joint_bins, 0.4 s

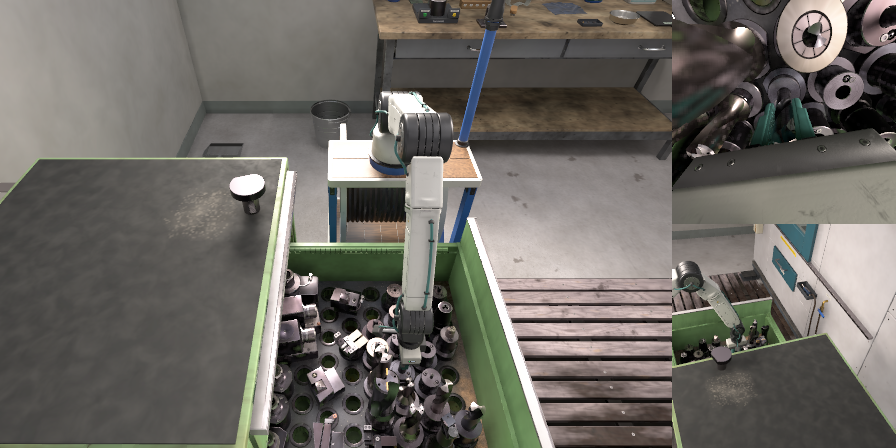R joints 1 62 91 0 26 -91, 863 -37 94, 0 0 -100, -100 -2 0, 23. Camera 1404 -226 1185, -71 0 -71, 0 100 0

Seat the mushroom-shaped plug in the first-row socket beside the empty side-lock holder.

128 127 128 128 130 128 208
